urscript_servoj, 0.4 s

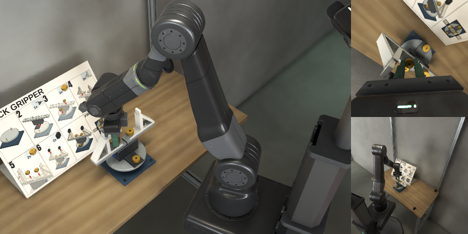R joints -10 31 102 0 47 162, 472 5 147, 0 0 -100, 46 -89 0, 23. Torso joints 498. Base. Camera -84 702 1131, 31 -63 -71, -90 -44 0
servoj([-0.1689, 0.5360, 1.7865, 0.0013, 0.8155, 2.8288])
rq_move(201)
set_torso([0.498])
set_base([0.000, 0.000, 0.0000])

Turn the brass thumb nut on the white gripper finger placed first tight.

servoj([-0.1689, 0.5363, 1.7846, 0.0004, 0.8196, 2.9290])
rq_move(166)
set_base([0.000, 0.000, 0.0003])
